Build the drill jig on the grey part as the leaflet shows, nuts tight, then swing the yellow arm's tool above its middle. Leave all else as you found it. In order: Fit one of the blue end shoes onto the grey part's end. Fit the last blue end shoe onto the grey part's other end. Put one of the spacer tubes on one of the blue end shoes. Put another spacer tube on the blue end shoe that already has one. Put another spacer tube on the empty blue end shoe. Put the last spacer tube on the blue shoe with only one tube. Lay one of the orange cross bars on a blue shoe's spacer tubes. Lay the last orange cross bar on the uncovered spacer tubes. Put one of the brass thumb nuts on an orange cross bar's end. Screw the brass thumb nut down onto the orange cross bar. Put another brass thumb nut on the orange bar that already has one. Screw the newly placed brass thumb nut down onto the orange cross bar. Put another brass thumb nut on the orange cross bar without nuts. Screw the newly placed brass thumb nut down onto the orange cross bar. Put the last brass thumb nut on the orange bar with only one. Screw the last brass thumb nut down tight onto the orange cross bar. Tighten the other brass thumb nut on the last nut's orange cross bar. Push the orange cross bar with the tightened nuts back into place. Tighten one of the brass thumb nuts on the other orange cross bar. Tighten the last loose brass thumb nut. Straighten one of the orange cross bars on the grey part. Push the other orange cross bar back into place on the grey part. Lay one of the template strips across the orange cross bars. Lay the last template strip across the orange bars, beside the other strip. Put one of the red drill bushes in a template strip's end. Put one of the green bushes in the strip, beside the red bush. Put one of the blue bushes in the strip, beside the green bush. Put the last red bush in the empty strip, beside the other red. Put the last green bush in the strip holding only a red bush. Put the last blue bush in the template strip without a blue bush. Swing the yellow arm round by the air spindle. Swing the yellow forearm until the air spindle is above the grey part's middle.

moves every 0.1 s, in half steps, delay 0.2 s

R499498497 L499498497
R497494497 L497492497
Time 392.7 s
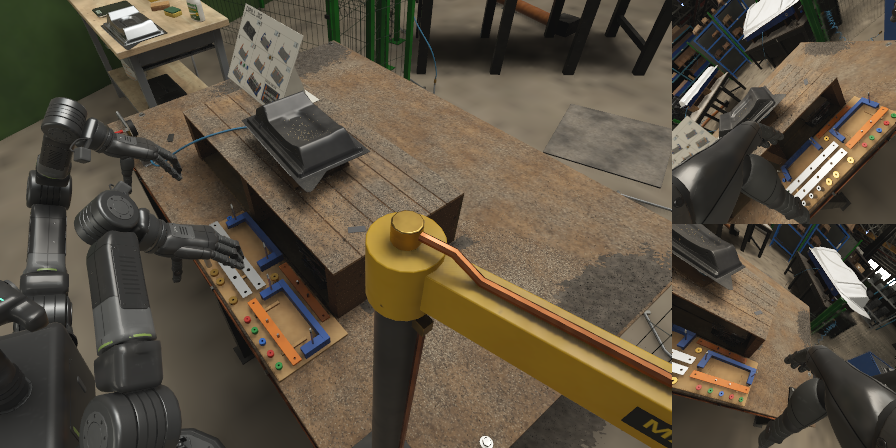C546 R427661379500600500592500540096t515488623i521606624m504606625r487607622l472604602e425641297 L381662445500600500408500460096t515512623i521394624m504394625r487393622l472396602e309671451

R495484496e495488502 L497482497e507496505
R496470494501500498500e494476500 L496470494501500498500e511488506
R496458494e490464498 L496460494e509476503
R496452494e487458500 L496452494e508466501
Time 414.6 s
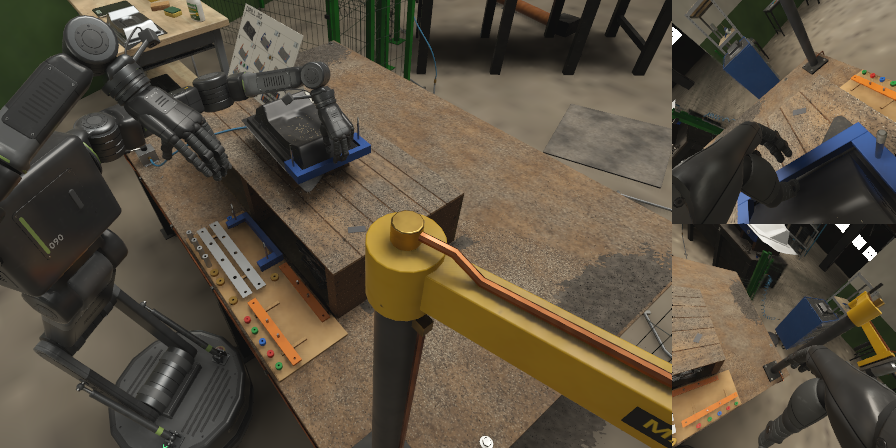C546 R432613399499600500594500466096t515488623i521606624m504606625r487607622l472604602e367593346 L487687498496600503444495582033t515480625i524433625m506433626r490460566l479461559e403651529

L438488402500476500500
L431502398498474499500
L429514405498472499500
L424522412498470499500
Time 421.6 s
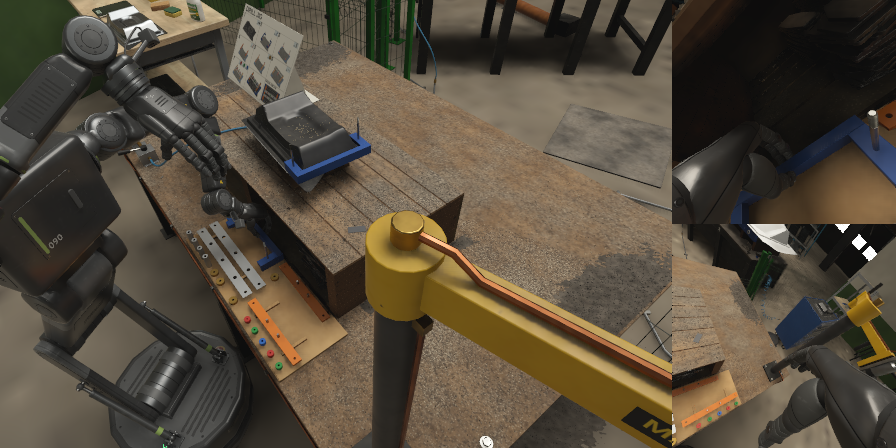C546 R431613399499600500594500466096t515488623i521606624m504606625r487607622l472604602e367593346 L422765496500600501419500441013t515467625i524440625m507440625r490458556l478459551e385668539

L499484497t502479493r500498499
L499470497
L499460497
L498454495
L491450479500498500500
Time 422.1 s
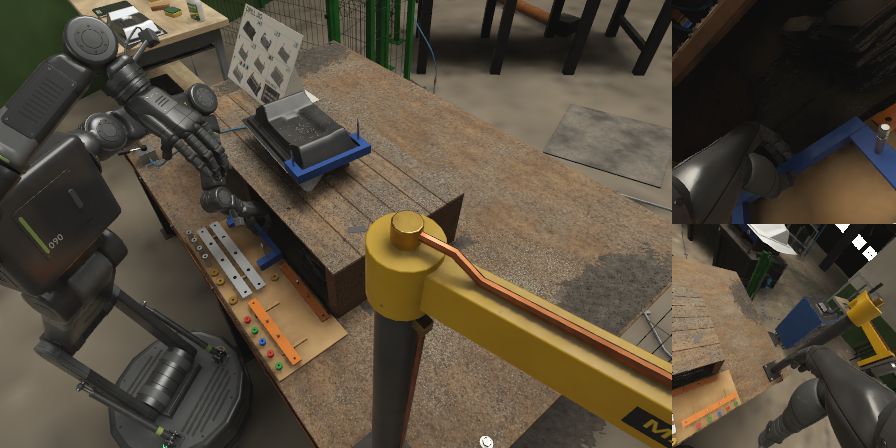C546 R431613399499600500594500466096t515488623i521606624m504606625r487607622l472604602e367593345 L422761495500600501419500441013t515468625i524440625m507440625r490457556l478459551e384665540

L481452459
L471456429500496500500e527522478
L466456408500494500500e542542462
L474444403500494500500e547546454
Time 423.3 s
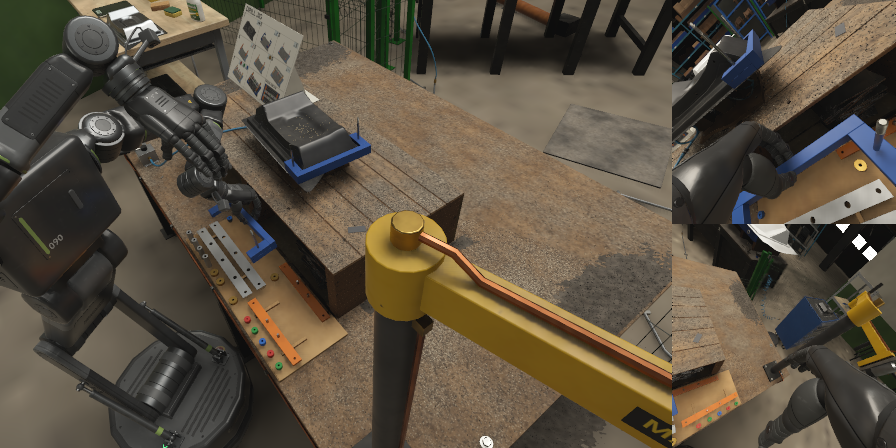C546 R432613399499600500594500466096t515488623i521606624m504606625r487607622l472604602e367593346 L426718474500600501421500439013t516468625i524440625m507440625r490457556l478459551e394662535

L530400556
L520406565500498500500
L508410576500496500500
L492418585500492500500
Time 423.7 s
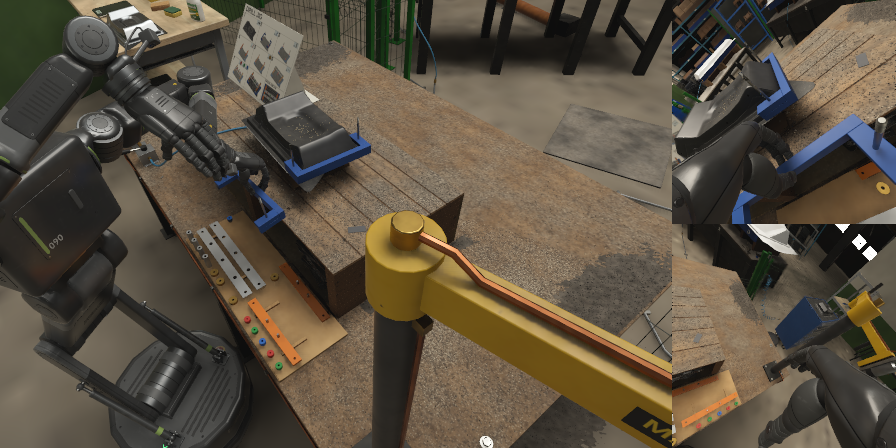C546 R432613399499600500594500466096t515488623i521606624m504606625r487607622l472604602e367593346 L432698485500600501421500439013t516468625i524440625m507440625r490457556l478459551e384650543

L475428591501488498500
L461440592501486498500e384460531
L454448594500482500500
L449456596500478500500
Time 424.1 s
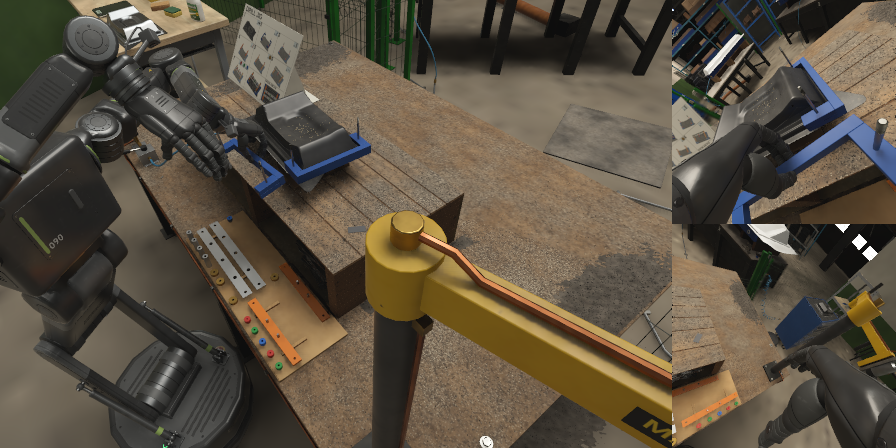C546 R431613399499600500594500466096t515488623i521606624m504606625r487607622l472604602e367593346 L429684503500600501426501433013t516468625i524440625m507440625r490457556l478459551e364640550

L449460596500476500500
L449462596500472500500
L453460598500468500500e409488492
L464460597500464500500e435492491
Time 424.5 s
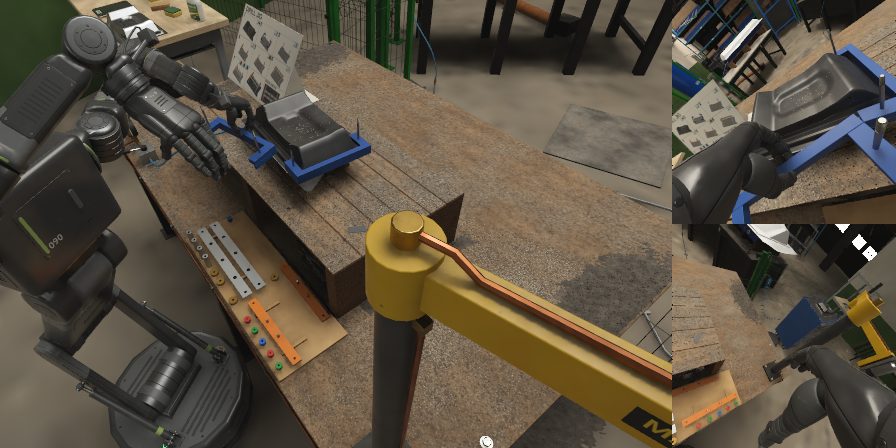C546 R431613399500600500594500466096t515488623i521606624m504606625r487607622l472604602e367593345 L419677524500600500438500422013t516468625i524440625m507440625r490457556l478459551e340635552

L473458595499460502500e462496494
L485456586501460503500e484486496
L497454578502460501500e498462493
L507454573502458501500e512442490
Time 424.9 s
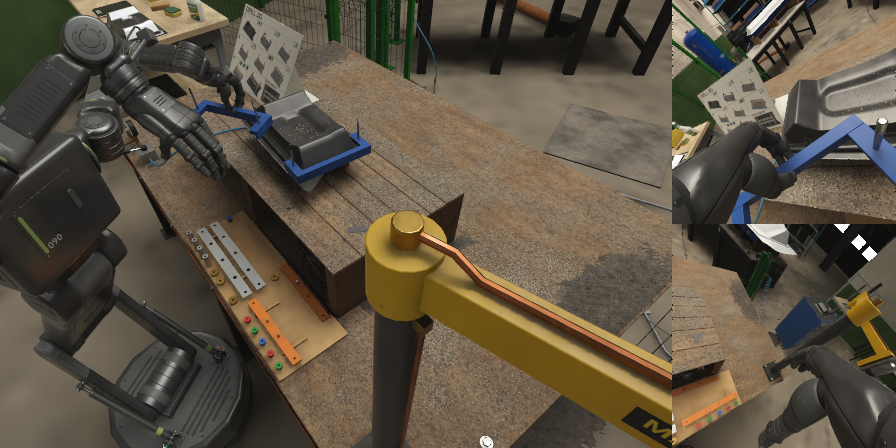C546 R431612399500600500594500466096t515488623i521606624m504606625r487607622l472604602e367593345 L412669543500600499461500408013t516468625i524440625m507440625r490457556l478459551e331634550

L513454567502460501500e524436488
L519454563500460500500e535436487
L526456561501460498500e544436484
L532462557501460498500e553442484
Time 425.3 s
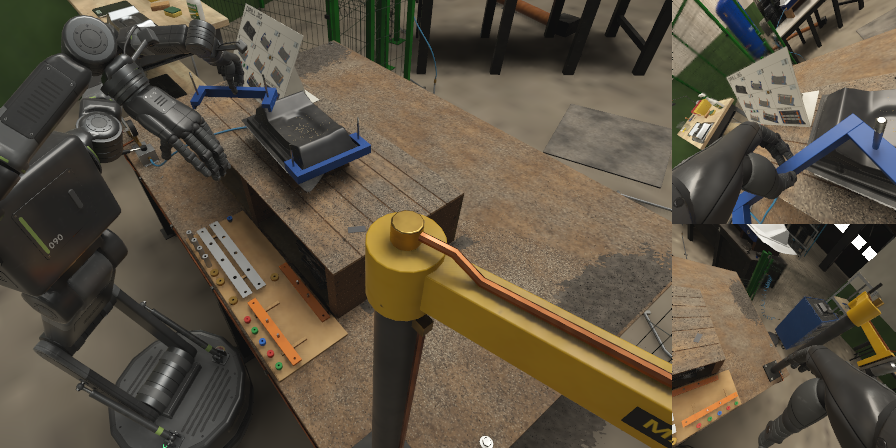C546 R431612399500600500594500466096t515488623i521606624m504606625r487607622l472604602e367593345 L415661558500600500488500401013t516468625i524440625m507440625r490457556l478459551e335621548

L533466555502460501500e561446480
L535474554502460501500e568458483
L538484553500460500500e575470483
L541502550501460498500e578486486
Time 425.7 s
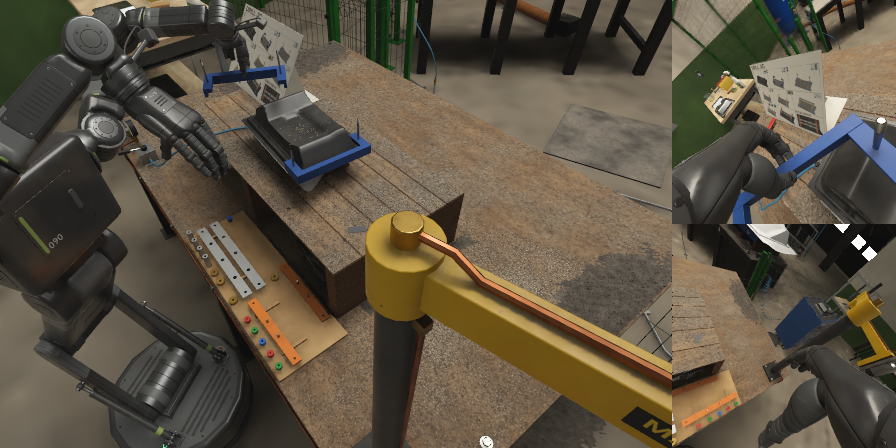C546 R431613399500600500594500466096t515488623i521606624m504606625r487607622l472604602e367593345 L421654570499600500517500401013t516468625i524440625m507440625r490457556l478459551e347610544

L542520548503462499500t501478491m499509496e582508492
L540552543503464499500e578534502
L535582537501468498500e571556509
L525602524501478498500e551562513
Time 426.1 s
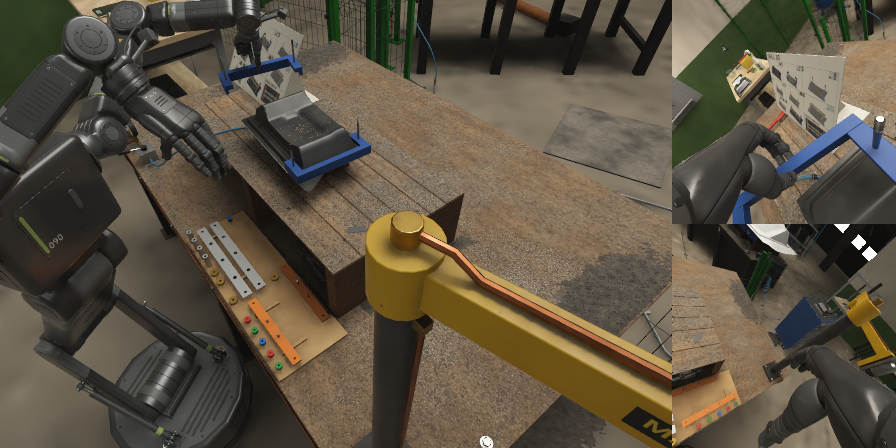C546 R431613399500600500594500466096t515488623i521606624m504606625r487607622l472604602e367593345 L430659580499600500543500410013t515468625i524440625m507440625r490457556l478459551e363611542

L514604514500488500500e532556512
L502586505
L498560499501498498500
L498530495
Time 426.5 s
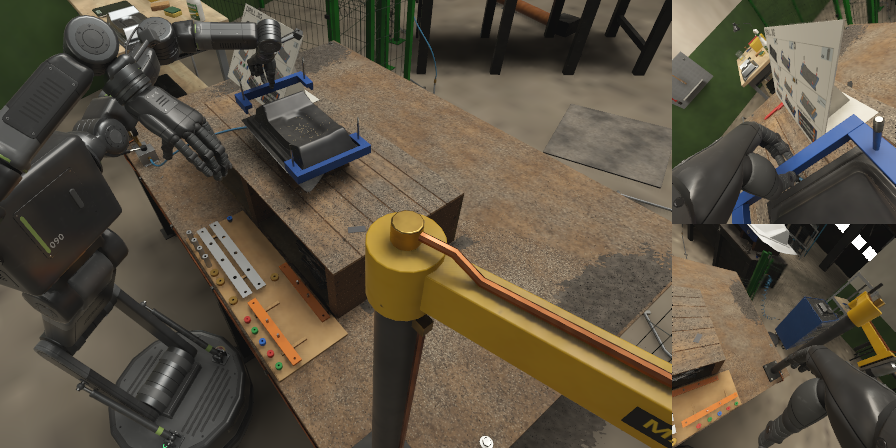C546 R432613399500600500594500466096t515488623i521606624m504606625r487607622l472604602e367593345 L434681585499600500553500415013t515468624i524440625m507440625r490457556l478459551e371622545

hold
L499494497
hold
hold
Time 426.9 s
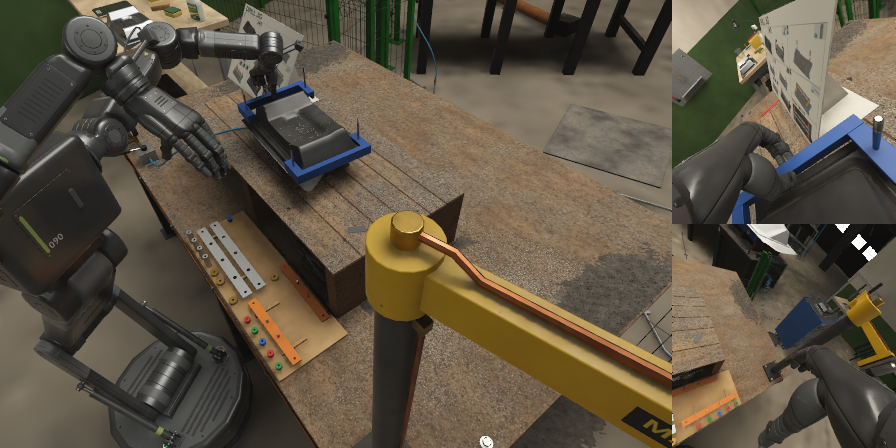C546 R431613399500600500594500466096t515488623i521606624m504606625r487607622l472604602e367593345 L434685584500600500553500415013t515468624i524440625m507440625r490457556l478459551e371624545

L497506503493502495500
L496516505488502491500
L494522504489502494500
L496520500
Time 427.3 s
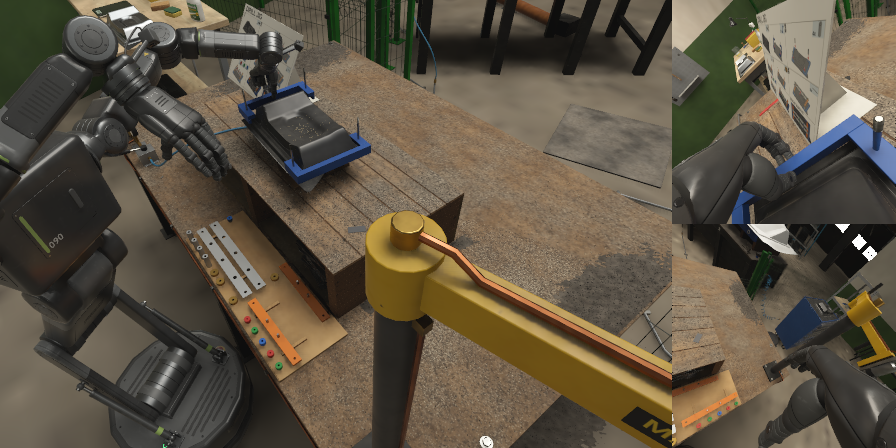C546 R431613399499600500594500466096t515488623i521606624m504606625r487607622l472604602e367593345 L434687585502600496552495415013t515468624i524440625m507440625r490457556l478459551e370624546

L500516496
L500508494
L501504492
L500502494
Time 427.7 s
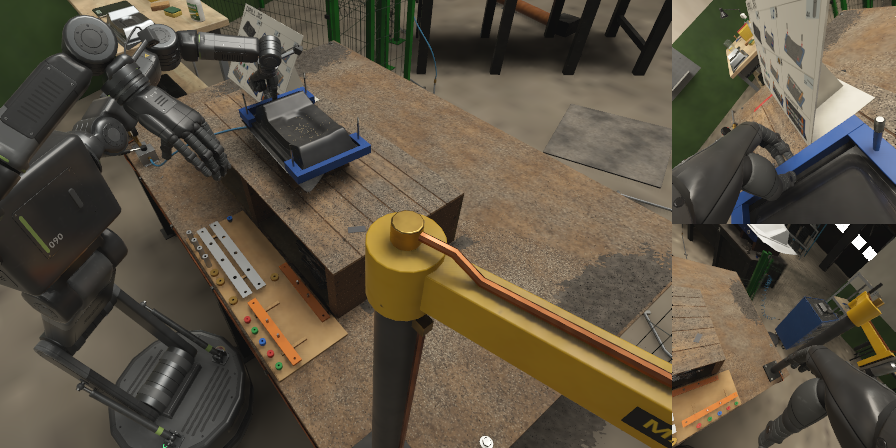C546 R431613399500600500594500466096t515488623i521606624m504606625r487607622l472604602e367593345 L434692585503600494551493415013t515468624i524440625m507440625r490457556l478459551e370626546

L500500496
hold
hold
hold
L499498497t501483495i499507498m499507497
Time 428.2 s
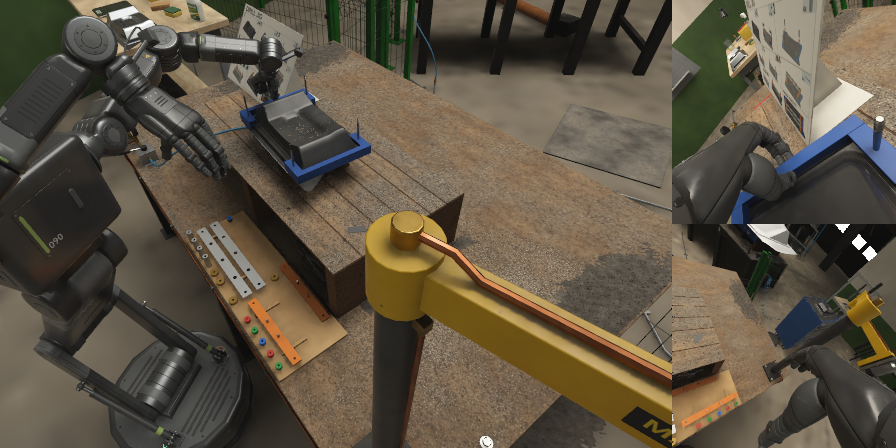C546 R431613399500600500594500466096t515488623i521606624m504606625r487607622l472604602e367593345 L435693585503600494552493415013t515468624i524440625m507440625r490457556l478459551e370626546

Lt500494498i500502499m500502499
Lt500501500i500499500m500499500
Lt500501500i500499500m500499500
Lt500501500i500498500m500498500
Lt500502500i500498500m500498500
Lt500505500i500494500m500494500r500501501l500501501
Lt500507500i500493500m500492500r500501502l500501504
Lt500505500r500502506l500501503
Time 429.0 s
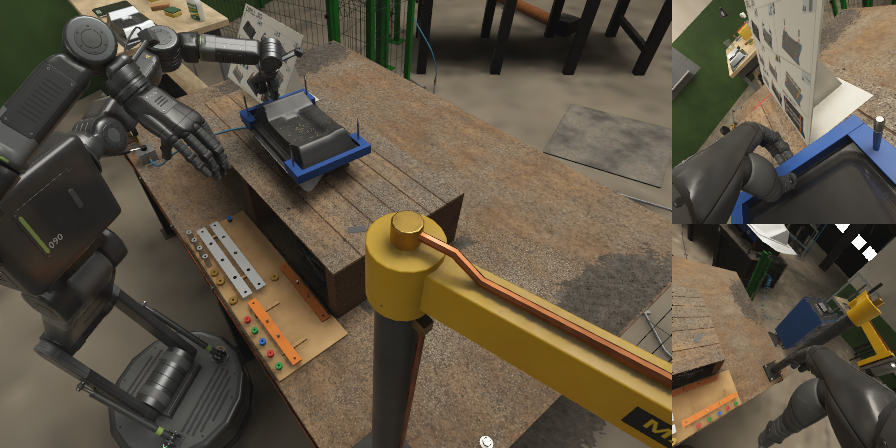C546 R431613399500600500594500466096t515488623i521606624m504606625r487607622l472604602e367593345 L435693585503600494552493415020t515471625i524437625m507437625r490457556l478459551e370627546

Li499497500r500501504l501501506
Lr500503504
Lr500502503l501501504
Lr500501503
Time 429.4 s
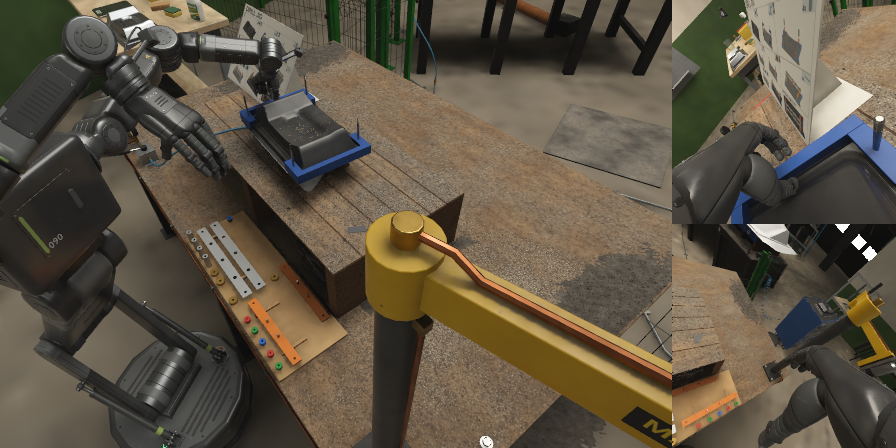C546 R431613399500600500594500466096t515488623i521606624m504606625r487607622l472604602e367593345 L435693585503600494552493415032t515477625i524430625m507430625r490459561l478460557e370627546

hold
Lr500500502
L499494497r500499501
L499488497r500499501
L497476497r500499501
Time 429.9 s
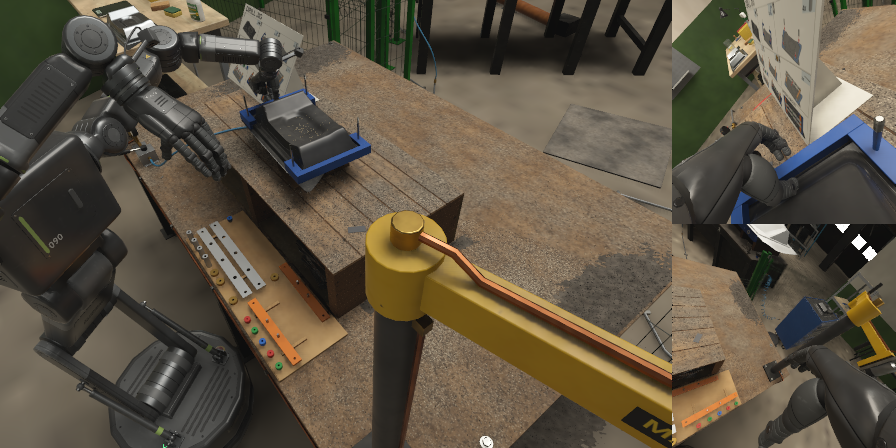C546 R431613399500600500594500466096t515488623i521606624m504606625r487607622l472604602e367593345 L435693585503600494552493415033t515477625i523430625m507430625r490461565l479461559e370627546

L497462497500502500500
L496448492500508500500
L494440487500514500500
L491436478500524500500
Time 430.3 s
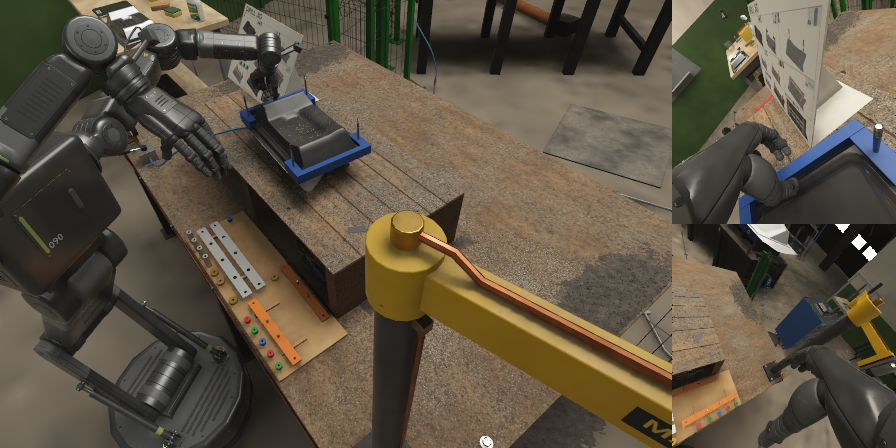C546 R431613399500600500594500466096t515488623i521606624m504606625r487607622l472604602e367593345 L434686584503600494550493413033t515477625i523430625m507430625r490460566l479461559e369624546

L488442468500534500500
L489450462502540501500
L489460460500540500500
L492466459500540500500
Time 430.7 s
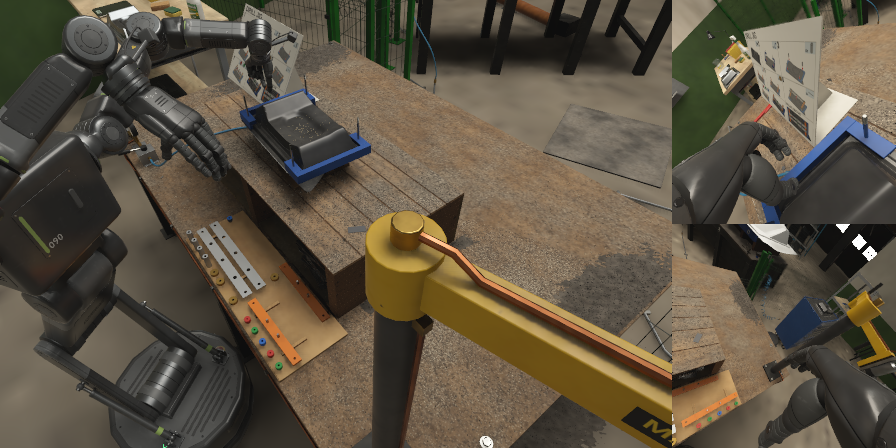C546 R431613399499600500594500466096t515488623i521606624m504606625r487607622l472604602e367593345 L433675579502600494530494405033t515477625i523430625m507430625r490460566l479461559e361615545

L493472457500540500500
L493476455500540500500
L493480450500540500500
L494484449500540500500
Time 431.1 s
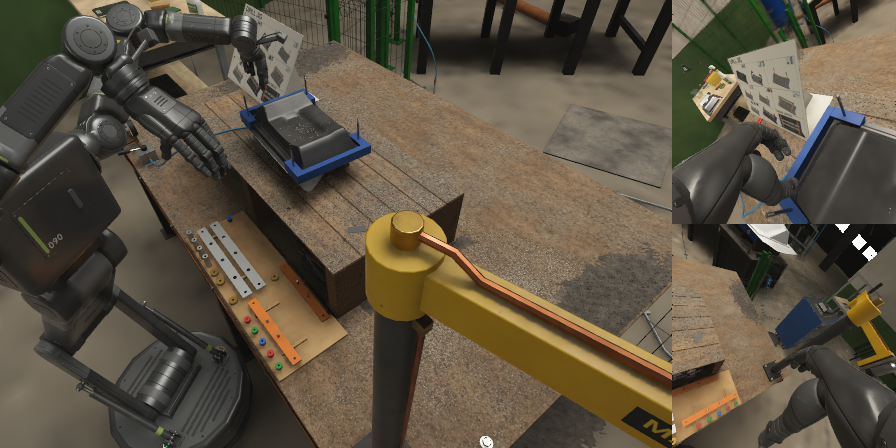C546 R431613399499600500594500466096t515488623i521606624m504606625r487607622l472604602e367593345 L431669570500600494502494400033t515477625i523430625m507430625r490460566l479461559e352610544

L495486445500540500500
L498490444500540500500
L499494440500538500500
L501498434500540500500
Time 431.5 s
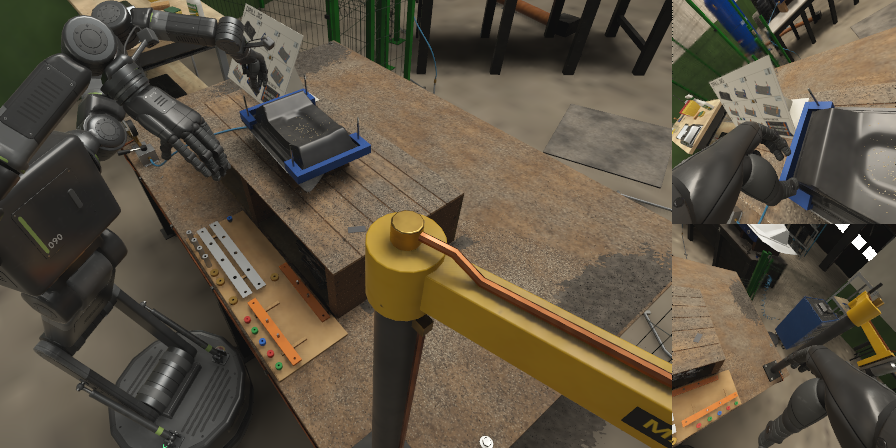C546 R431613399500600500594500466096t515488623i521606624m504606625r487607622l472604602e367593345 L430667560498600495474495404033t515477625i523430625m507430625r490460566l479461559e345608543

L502502432500540500500
L504506427500540500500
L503512422500538500500
L506516415500540500500
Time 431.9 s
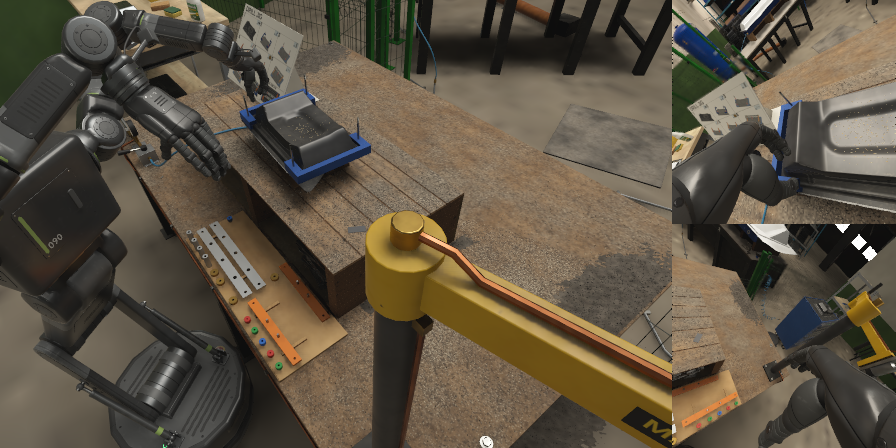C546 R431613399500600500594500466096t515488623i521606624m504606625r487607622l472604602e367593345 L430668547497600496448495414033t515477625i523430625m507430625r490460566l479461559e341609543

L508522411500540500500
L509526407500540500500
L509530407498540499500
L509536403498540499500
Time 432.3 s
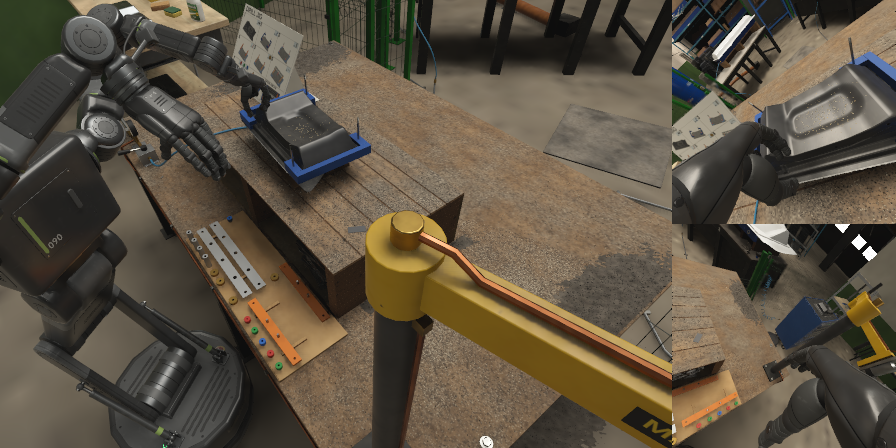C546 R431613399500600500594500466096t515488623i521606624m504606625r487607622l472604602e367593345 L431672529496600498427496432033t515477625i523430625m507430625r490460566l479461559e343611544

L509540401500540500500
L508546398500540500500
L507550400500540500500
L506556398499540497500
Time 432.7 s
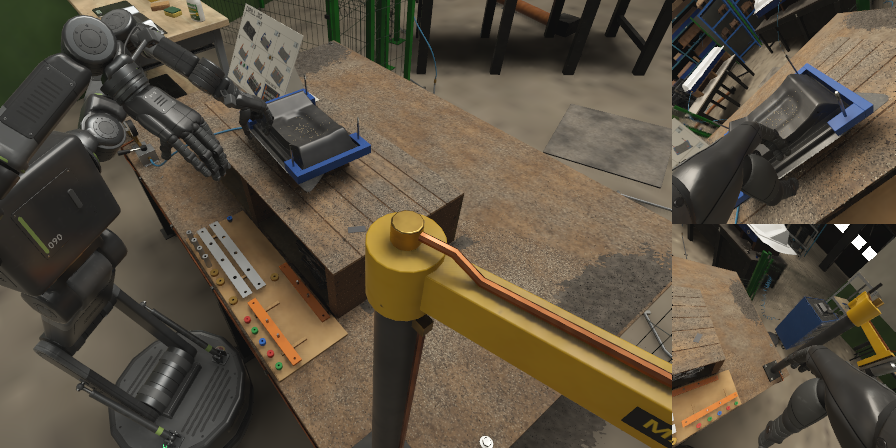C546 R431613399500600500594500466096t515488623i521606624m504606625r487607622l472604602e367593346 L433680510496600499411496455033t515477625i523430625m507430625r490460566l479461559e351616547

L504562399499540497500
L500566404500540500500
L496572407500540500500
L490578413499540497500
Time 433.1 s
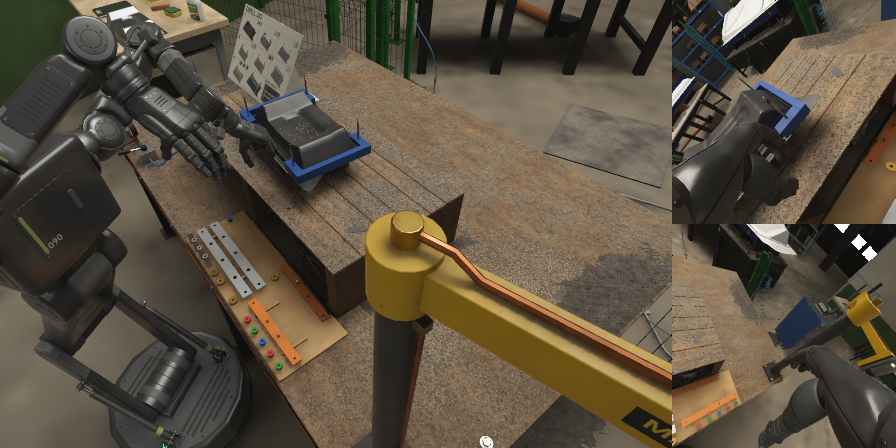C546 R431613399500600500594500466096t515488623i521606624m504606625r487607622l472604602e367593346 L434693490496600500402496482033t515477625i523430625m507430625r490460566l479461559e365628548

L483582421499540497500
L472586432501540498500
L465592440500540500500
L457596454498540499500
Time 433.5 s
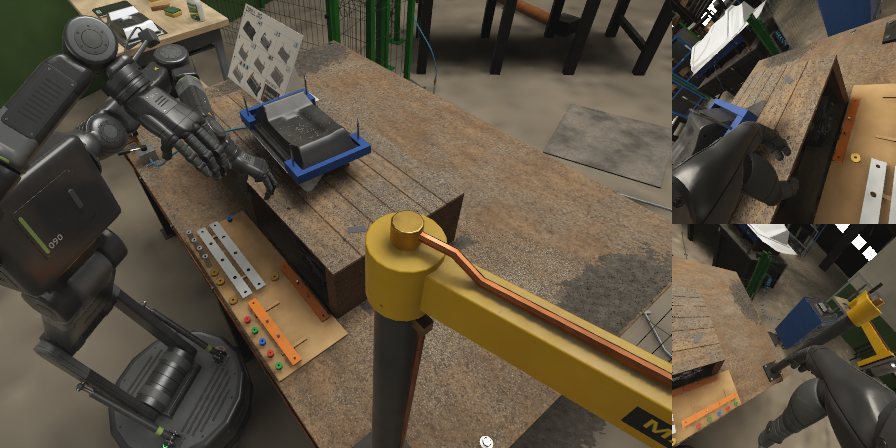C546 R431613399500600500594500466096t515488623i521606624m504606625r487607622l472604602e367593346 L431710474497600501401497510033t515477625i523430625m507430625r490460566l479461560e375643547

L449596464499538497500
L438596477499538497500
L433592486499536497500
L425586495498536499500
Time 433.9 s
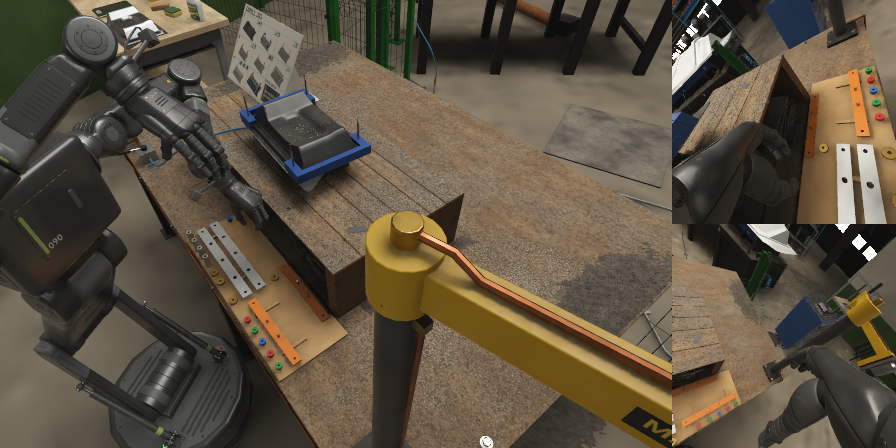C546 R431613399500600500594500466096t515488623i521606624m504606625r487607622l472604602e367593346 L421730467498600501407498537033t515477625i523430625m507430625r490460566l479461560e378652546

L417578499498538499500
L405566503500538500500
L398550505499540497500
L392530504499540497500
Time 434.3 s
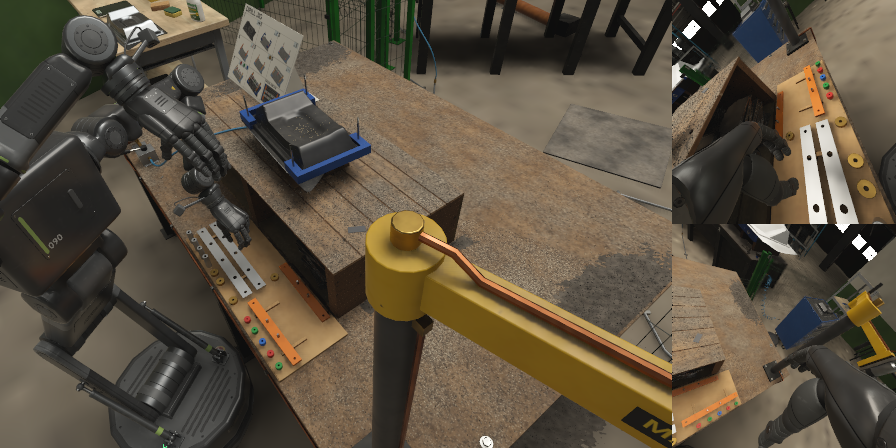C546 R431613399499600500594500466096t515488623i521606624m504606625r487607622l472604602e367593346 L404747467499600501420498560033t515477625i523430625m507430625r490460566l479461560e376655546

L390518502498538499500
L415518498500528500500
L443522498500518500500
L473516498500510500500
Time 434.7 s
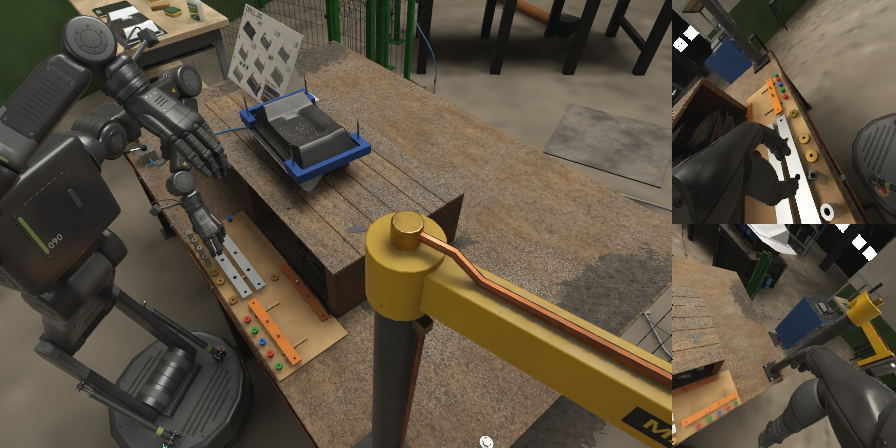C546 R431613399500600500594500466096t515488623i521606624m504606625r487607622l472604602e367593346 L384752467500600500438500578033t515477625i523430625m507430625r490460566l479461560e374654547

L492506499
hold
hold
hold
